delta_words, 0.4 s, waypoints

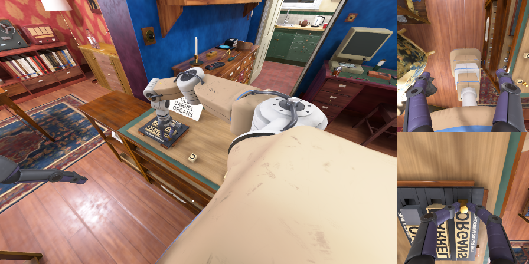R -172 567 521, 0 100 1, -57 0 -82, 8, tips 0 -11 144, 0 13 146. L -295 275 66, 0 100 0, 53 0 85, 126, tips 0 75 146, 0 -74 147. Base. Head -58 45. Camera 614, 0 71 71, 100 0 0

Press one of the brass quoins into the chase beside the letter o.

R right 2 up 2 away 1 tipaway 0 close 8t500512496i500480492 L away 3 tipaway 0 B500500500
